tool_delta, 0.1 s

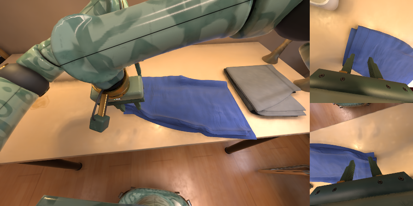R -76 289 187, 7 98 19, -99 8 -8, 40. L -85 296 334, 12 99 -3, 99 -12 10, 40. Base. Head 5 55. Camera 387, 0 82 57, 100 0 0

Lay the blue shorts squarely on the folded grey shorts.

R500500500 L500500500 B511512494
